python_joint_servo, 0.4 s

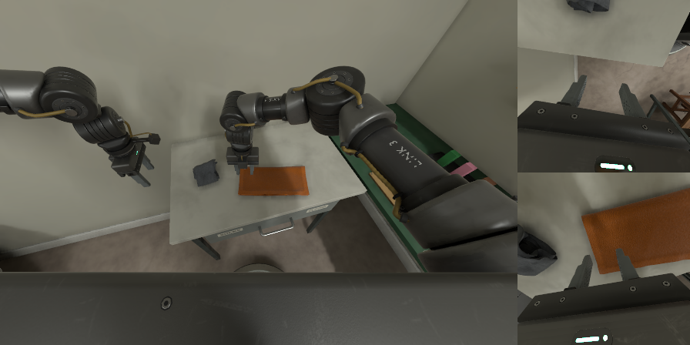R joints 91 -13 -113 68 -69 10 -8, 522 56 866, 0 0 -100, 0 -100 0, 44. L joints 114 52 -125 119 -70 5 73, 446 371 953, 0 0 -100, -98 -18 0, 60. Torso joints 744. Base. Head 0 55. Camera 122 0 1429, 57 0 -82, 0 -100 0
right.servo_j([1.596, -0.219, -1.968, 1.181, -1.204, 0.172, -0.144])
right.gripper.move(0.044)
left.servo_j([1.992, 0.915, -2.182, 2.073, -1.214, 0.095, 1.275])
left.gripper.move(0.060)
torso.move(0.744)
base.move(0.000, 0.000, 0.000)
head.move(0.001, 0.959)

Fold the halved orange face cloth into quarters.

right.servo_j([1.507, -0.251, -2.026, 1.092, -1.149, 0.141, -0.192])
right.gripper.move(0.040)
left.servo_j([1.992, 0.914, -2.182, 2.074, -1.215, 0.095, 1.275])
